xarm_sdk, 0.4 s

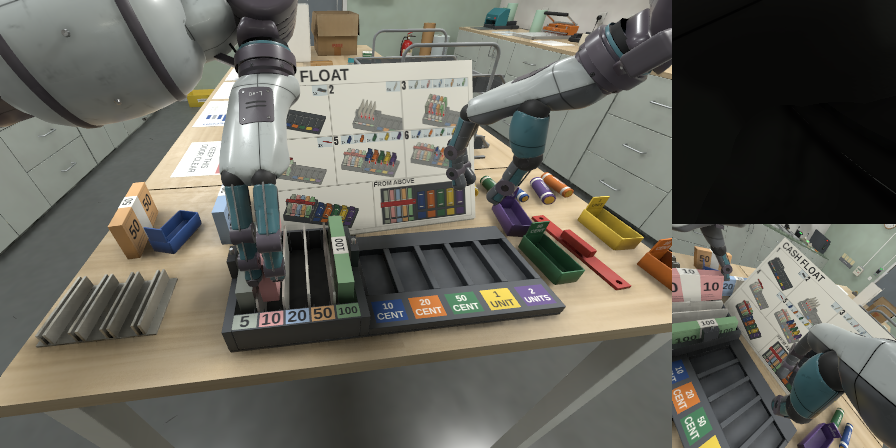R 603 -257 152, 1 -1 -100, 86 50 0, 30, tips 21 33 153, 30 83 155, 6 83 154. L 570 44 134, 6 0 -100, 100 1 6, 119, tips 21 19 148, 30 -138 149, 6 -136 151. Base. Head -7 39. Camera 267 -11 368, 78 -9 -62, -12 -99 0
right.set_servo_cartesian([603.3, -257.5, 152.2, 179.9, 0.5, 120.3])
right.set_gripper_position(211)
right.move_thumb(21.3, 33.1, 153.3)
right.move_index(30.2, 82.9, 154.6)
right.move_middle(5.5, 83.2, 153.9)
left.set_servo_cartesian([570.5, 43.9, 133.6, 176.4, -0.2, 90.3])
left.set_gripper_position(850)
left.move_thumb(20.8, 18.5, 148.0)
left.move_index(30.4, -138.3, 149.3)
left.move_middle(5.5, -135.7, 150.8)
base.move(0.0, 0.0, 0.0)
head.move(-6.9, 38.6)

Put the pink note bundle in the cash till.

right.set_servo_cartesian([602.9, -257.2, 152.4, 179.9, 0.5, 120.3])
right.set_gripper_position(212)
right.move_thumb(21.3, 33.3, 153.3)
right.move_index(30.2, 83.0, 154.6)
left.set_servo_cartesian([567.3, 44.4, 110.9, 177.4, -0.4, 90.3])
left.move_thumb(20.9, 12.5, 149.0)
left.move_index(29.2, -125.6, 153.2)
left.move_middle(7.5, -131.7, 151.8)
base.move(0.1, 0.0, 0.0)
